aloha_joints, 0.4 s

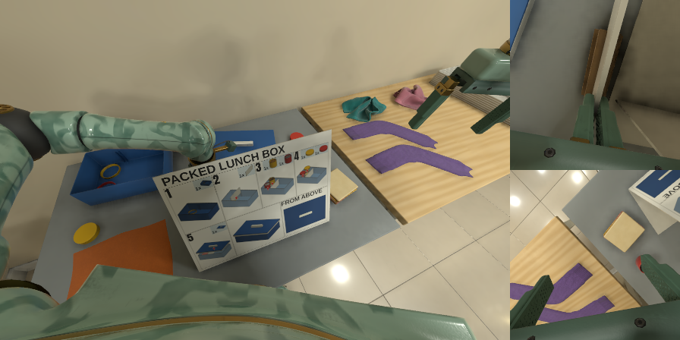R joints 132 60 -111 102 149 -119 80, 457 -340 329, 0 0 -100, 0 100 0, 110. L joints 87 44 -102 115 101 -90 38, 411 178 67, 0 -1 -100, -88 -47 0, 5. Torso joints 325. Base. Head 7 54. Camera 143 9 550, 58 7 -81, 12 -99 0
[1.516, 0.769, -1.781, 2.008, 1.765, -1.570, 0.671, 0.05, 2.306, 1.053, -1.932, 1.775, 2.593, -2.078, 1.389, 1.00, 0.325, 0.000, 0.000, 0.000, 0.120, 0.950]

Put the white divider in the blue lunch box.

[1.544, 0.779, -1.777, 2.029, 1.797, -1.589, 0.682, 0.00, 2.306, 1.054, -1.932, 1.776, 2.593, -2.078, 1.390, 1.00, 0.325, 0.000, 0.000, 0.000, 0.119, 0.951]
